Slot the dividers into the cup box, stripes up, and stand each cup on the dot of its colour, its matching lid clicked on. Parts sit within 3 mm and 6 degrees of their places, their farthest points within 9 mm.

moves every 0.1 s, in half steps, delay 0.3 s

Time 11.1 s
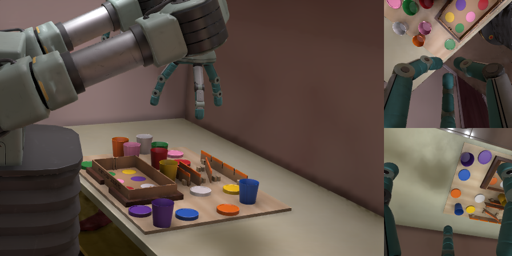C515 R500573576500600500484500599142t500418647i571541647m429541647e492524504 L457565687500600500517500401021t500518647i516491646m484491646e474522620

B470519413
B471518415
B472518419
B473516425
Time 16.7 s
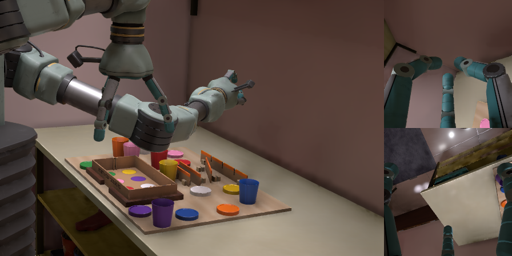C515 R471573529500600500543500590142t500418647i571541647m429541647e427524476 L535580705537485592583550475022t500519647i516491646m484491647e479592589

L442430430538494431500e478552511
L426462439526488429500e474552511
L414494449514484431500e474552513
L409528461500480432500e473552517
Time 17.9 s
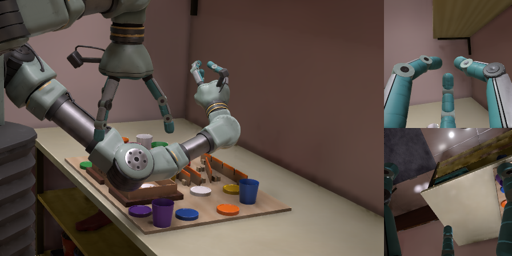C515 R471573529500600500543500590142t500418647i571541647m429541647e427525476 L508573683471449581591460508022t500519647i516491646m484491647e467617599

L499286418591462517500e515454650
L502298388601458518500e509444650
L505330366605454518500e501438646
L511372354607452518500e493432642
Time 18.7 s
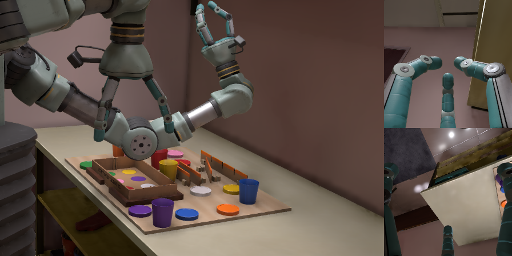C515 R471573529500600500543500590142t500418647i571541647m429541647e427524476 L509525657460408505591461511022t500519647i516491646m484491647e468604644

L535572403608456510500e464414603
L535600427606462510500e463414589
L536622449602466512500e469420573
L537636469599472517500e474428555
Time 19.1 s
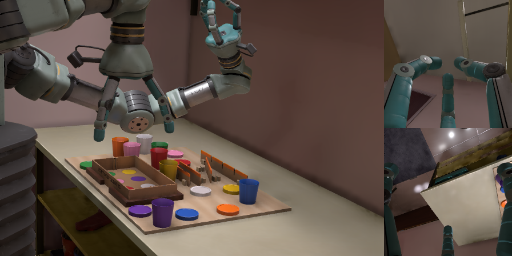C515 R471573529500600500543500590142t500418647i571541647m429541647e427525476 L514525634472422444591460512022t500519647i516491646m484491647e462591663

L537646483593476521500e481440539
L534650497589480527500e489450526
L532652507583482529500e496460514
L529648515579484531500e502470504
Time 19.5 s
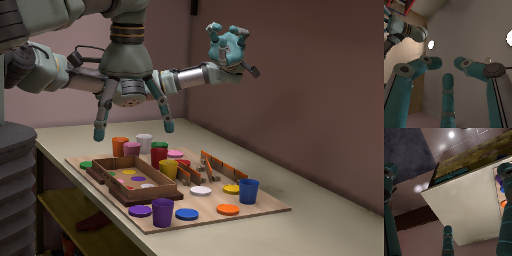C515 R471573529500600500543500590142t500418647i571541647m429541647e427525475 L521546625491463408592462506022t500519647i516491646m484491647e457579674

L527644523575484533500e506472498
L523638531573482533500e510478496
L521630539569482532500e514482490
L516622549567482530500e512482490
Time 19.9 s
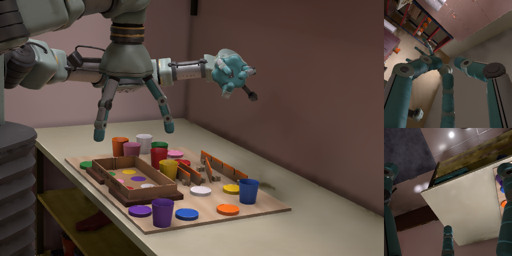C515 R471573529500600500543500590142t500418647i571541647m429541647e427525475 L527569625502502400597474501022t500519647i516491646m484491647e456575676

L512612558565480528500
L508602568563480526500
L505590576561480524500
L501580582559480522500e512482490
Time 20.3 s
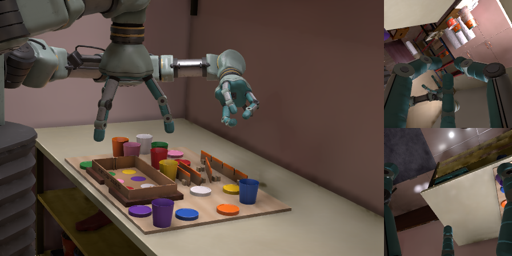C515 R471573529500600500543500590142t500418647i571541647m429541647e427525475 L532595633507544411600494505022t500519647i516491646m484491647e457570676

L497572584555480520500
L495560588553480518500
L493552588551480516500
L491542588549482514500
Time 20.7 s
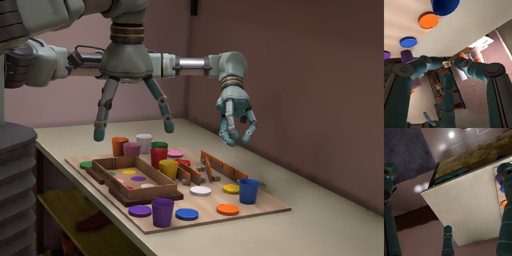C515 R471573529500600500543500590142t500418647i571541647m429541647e427525476 L533611646508572431599504515022t500519647i516491646m484491647e458568675

L489534586546482512500
L487526585542484511500e510488494
L487520581540484511500e508488492
L487514577536486509500e510486492
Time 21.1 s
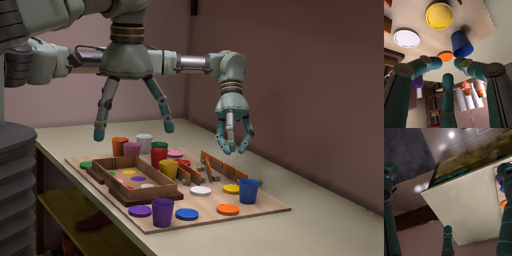C515 R471573529500600500543500590142t500418647i571541647m429541647e427525475 L533620661506589454596508528022t500519647i516491646m484491647e459566675

L486510571534486507500
L486506565530488507500
L486502559528488505500
L488500552524490505500
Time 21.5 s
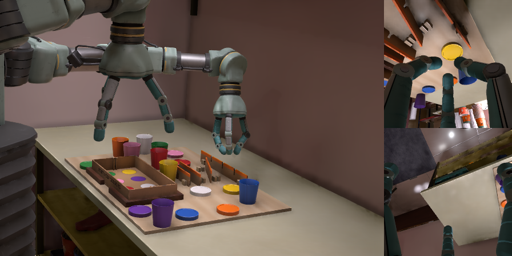C515 R471573529500600500543500590142t500418647i571541647m429541647e427525475 L531624675504597475593506537022t500519647i516491646m484491647e459564675

L488498546522492503500
L489496540518494503500
L489494532516494503500
L491494524512494502500
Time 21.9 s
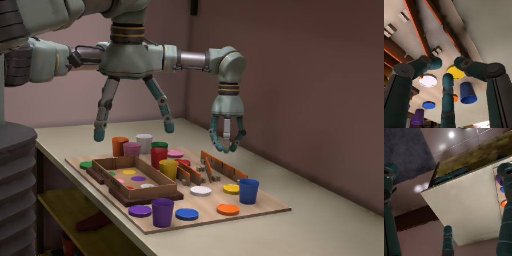C515 R471573529500600500543500590142t500418647i571541647m429541647e427525475 L529625684502599488590503543022t500519647i516491646m484491647e459563675

L493496516508496502500
L494496510
hold
L496496500502500500500
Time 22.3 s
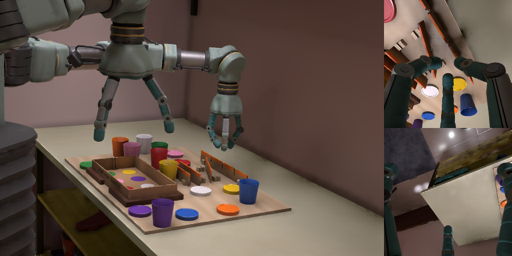C515 R471573529500600500543500590142t500418647i571541647m429541647e427525475 L528625690500600498588501547022t500519647i516491646m484491647e459563675

hold
hold
hold
hold
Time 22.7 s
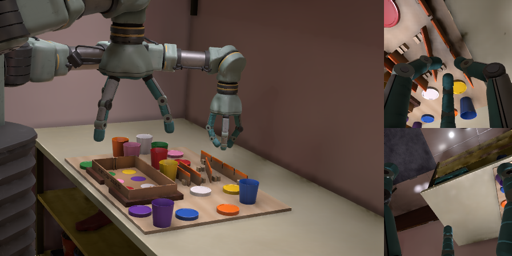C515 R471573529500600500543500590142t500418647i571541647m429541647e427525475 L528625692500600500588500548022t500519647i516491646m484491647e459563675

hold
L496496496
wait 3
L496518498
L496540500
L496566502
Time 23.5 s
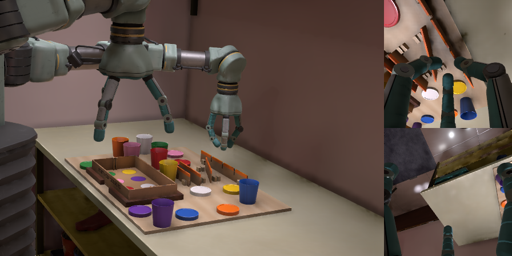C515 R471573529500600500543500590142t500418647i571541647m429541647e427525475 L528625692500600500588500548022t500519647i516491646m484491647e459563675

L496574504
L496564504
L494546502
L494524500
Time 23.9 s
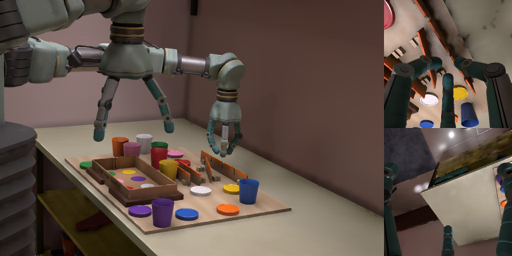C515 R471573529500600500543500590142t500418647i571541647m429541647e427525475 L528634692500600500588500547022t500519647i516491646m484491647e460566674

hold
hold
Lt500495500i497502500m504502500
Li496502500
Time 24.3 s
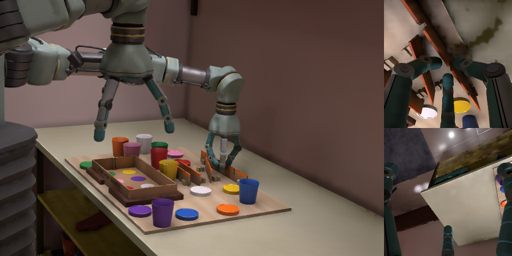C515 R471573529500600500543500590142t500418647i571541647m429541647e427525475 L528640693500600500588500548022t500519647i516491646m484491647e461569673

Lt500494500m505503500
L496496498t500494500i496502500m505503500
Lt500495500i496502500m505503500
Li496502500m505503500
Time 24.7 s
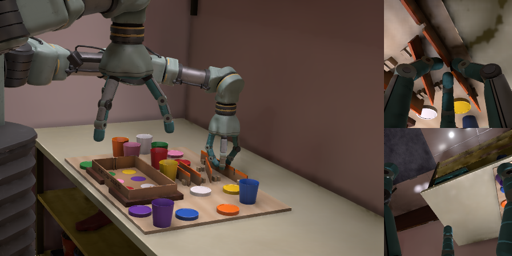C515 R471573529500600500543500590142t500418647i571541647m429541647e427525475 L528640693500600500588500548013t500514647i513492646m487493647e461569673

Lt500500499i496503500m501501499
Li496503500m500500499
Li495503500
Lm501501499
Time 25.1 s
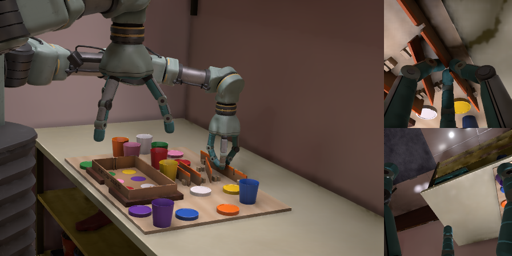C515 R471573529500600500543500590142t500418647i571541647m429541647e427525475 L528640693500600500588500547006t500511647i510494647m491495647e461569673

Lt500491496i490506493m510506494
Lt500484492i482511486m519511488
Lt500479488i477514480m524514482
L496492498
